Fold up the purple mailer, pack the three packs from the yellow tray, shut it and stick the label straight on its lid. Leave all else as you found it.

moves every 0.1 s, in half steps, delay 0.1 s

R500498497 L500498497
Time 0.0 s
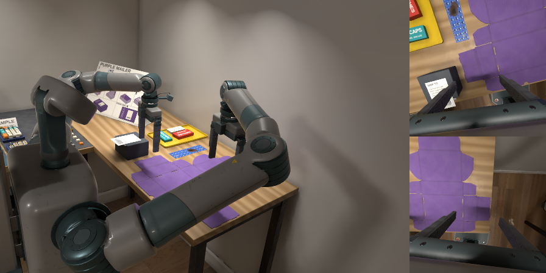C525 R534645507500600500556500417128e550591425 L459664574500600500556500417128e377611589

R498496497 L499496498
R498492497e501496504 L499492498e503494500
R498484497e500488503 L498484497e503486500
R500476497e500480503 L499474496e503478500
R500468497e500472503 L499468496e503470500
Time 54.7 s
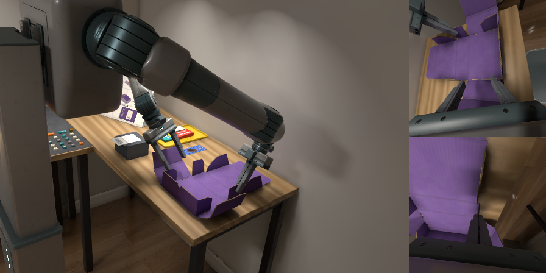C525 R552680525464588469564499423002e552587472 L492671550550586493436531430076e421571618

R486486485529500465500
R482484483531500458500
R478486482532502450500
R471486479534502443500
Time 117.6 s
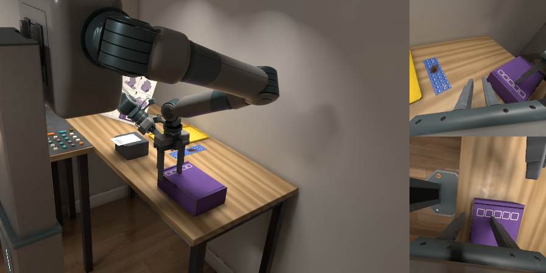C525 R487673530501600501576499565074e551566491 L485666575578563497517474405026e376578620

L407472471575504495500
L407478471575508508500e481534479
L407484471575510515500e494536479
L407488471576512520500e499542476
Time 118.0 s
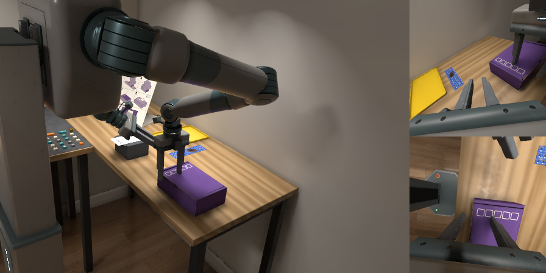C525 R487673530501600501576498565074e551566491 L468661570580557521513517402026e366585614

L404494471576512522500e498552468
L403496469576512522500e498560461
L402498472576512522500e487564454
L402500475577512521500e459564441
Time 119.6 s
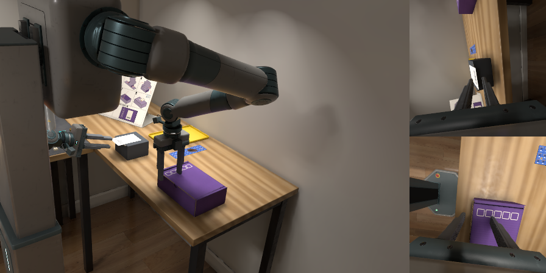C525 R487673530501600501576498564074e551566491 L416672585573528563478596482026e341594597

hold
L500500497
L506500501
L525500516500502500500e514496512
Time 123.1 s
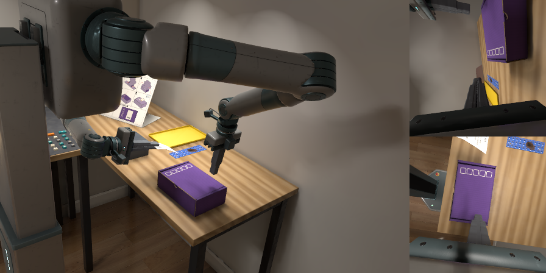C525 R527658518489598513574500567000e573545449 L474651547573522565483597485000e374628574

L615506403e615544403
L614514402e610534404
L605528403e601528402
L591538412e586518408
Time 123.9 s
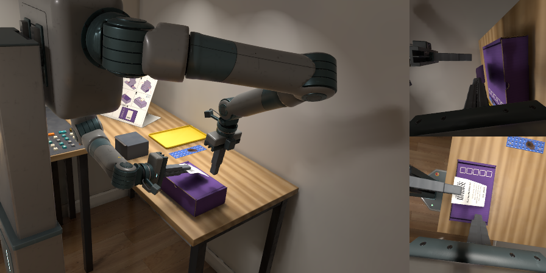C525 R527658517489598513574499567000e573545449 L505658521573521566484598487000e405640544

L496500501499500498500
hold
hold
L497502500
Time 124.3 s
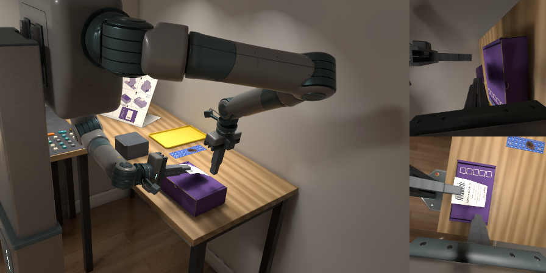C525 R527658518489599513574499567000e573545449 L504658521573521565485598486000e405640544

L498516501
R492500506499500498500 L496532501
R474510535494500492500 L494540499
R452524568488500484500e465520631 L492538496
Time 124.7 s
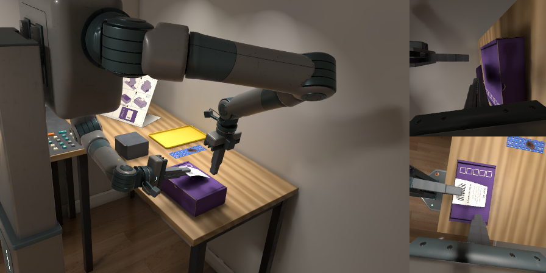C525 R527658518489599513575499567000e573545449 L504661521573521566485598486000e404640544

R438548583484500479500e445538667 L492532496
R442568578483500478500e433552661 L490526497500500500516
R461566551488500484500e447550607
R480552523
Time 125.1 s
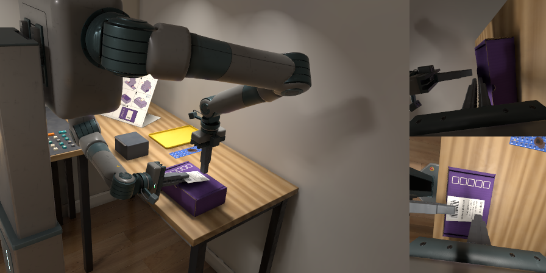C525 R518667531500600503574498567000e565551472 L503667521573520566485598486016e403640542

R494536502
R498526497502500499500 L498498494
L490496490
R499510498 L478494482
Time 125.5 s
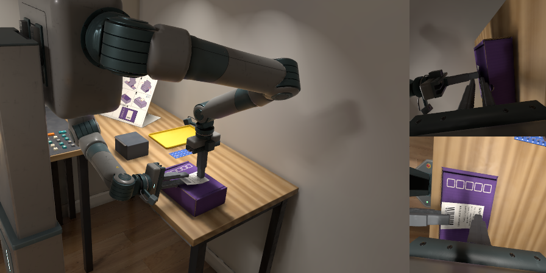C525 R517673532502600502574497567000e561556479 L503667520573520566485598486016e403640542

L459490466e483506485
R499508498 L440484455500500500536e466508479
R499500498 L410476471e421508486
R494490495 L383472500e384502507
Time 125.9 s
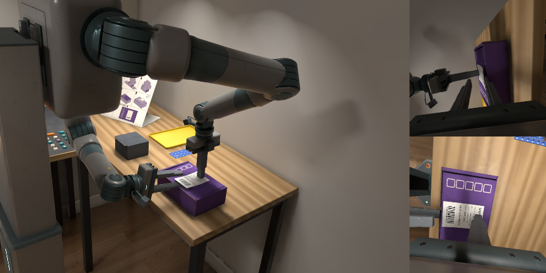C525 R517673532503600502574497567000e561556479 L497665514573520566486598486048e400641540

R478490479 L359478534e347494528
R452492461 L365470564500500500500
R456506463 L370472583
R474516477 L381474585
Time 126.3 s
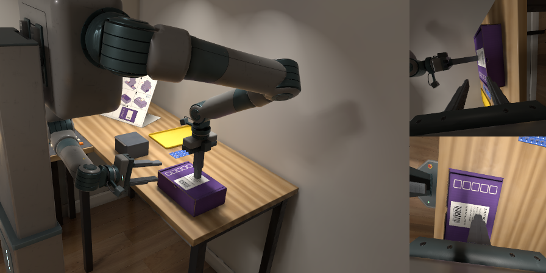C525 R512672528503600502574497567000e561557479 L474661520573522565484598486052e378641542

R493516491 L417482562
hold
L487496510
hold
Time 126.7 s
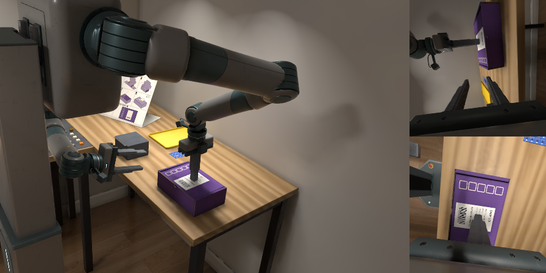C525 R510673527503600503574496567000e561559478 L461658530573521565484598486052e363635554

R499500498
R495490494
R473490475
R454492460e497510500
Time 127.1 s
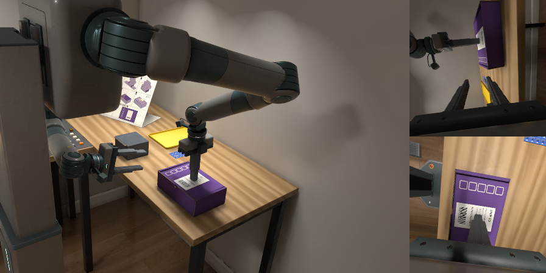C525 R510673526503600502574496567000e561559478 L461658530573521565485598486052e363635554

R457506460e494516502
R474516477
R491518492
R498510497
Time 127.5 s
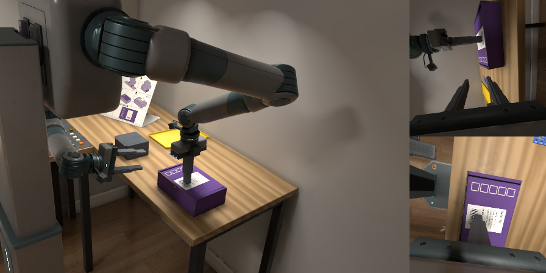C525 R504673521503600503574496567000e561561478 L461658530573521565485598486052e363634554

hold
R498508497
R498500497
R499484496
R505446491
R517408482500500500540
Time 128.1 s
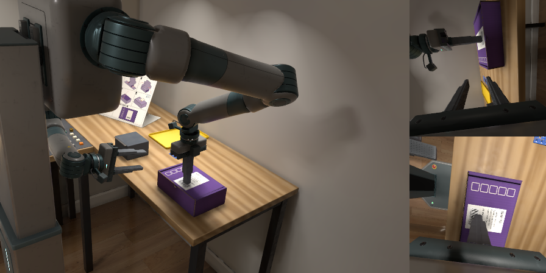C525 R504673521503600502574496567000e561561478 L461658530573521565485598486052e363635554

R539398459500500500540
R561412438500500500540e546414419
R580434420500500500513e548428389
R589448413e546456358
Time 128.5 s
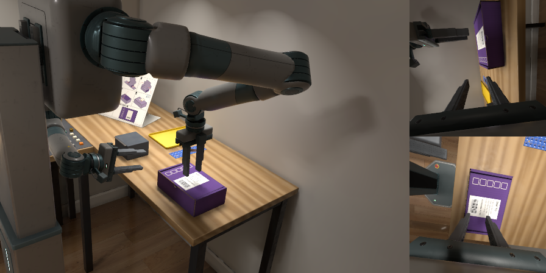C525 R510658516503600503574496567047e567548470 L461658530573521565485598486052e363634554

R593458408e538472344
R589462413e527482345
R561474438
R531486468
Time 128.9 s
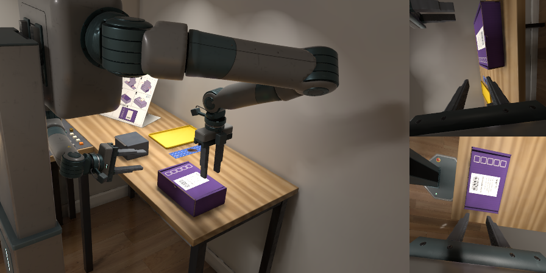C525 R525650501503600503574496567050e574541445 L461658530573521565485598486052e363635554

hold
hold
hold
hold
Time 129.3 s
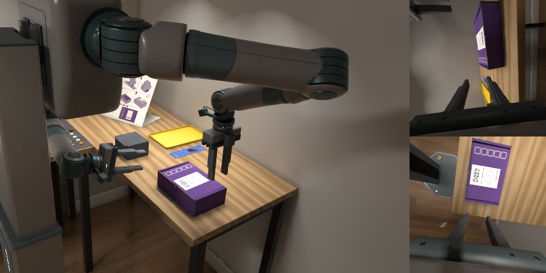C525 R530649497503600503574496567050e575540437 L461658530573521565485598486052e363635554

hold
hold
R497498500
hold
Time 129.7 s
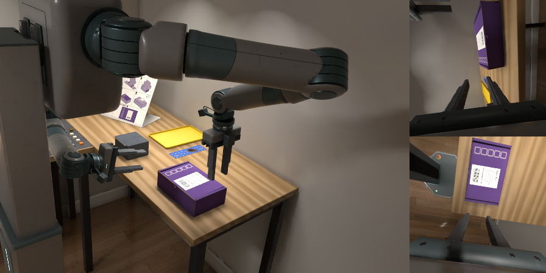C525 R530649497503600503574496567050e575540438 L461658530573521565485598486052e363635554

hold
hold
hold
hold
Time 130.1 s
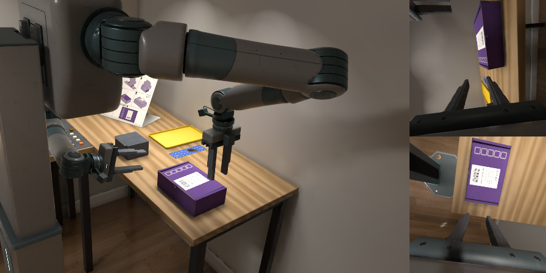C525 R529648497503600502574496567050e575540438 L461658530573521565485598486052e363635554

hold
hold
hold
hold
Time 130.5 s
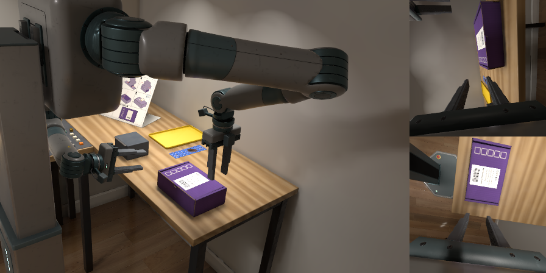C525 R530648497503600503574496567050e575540438 L461658530573521565485598486052e363635554

done
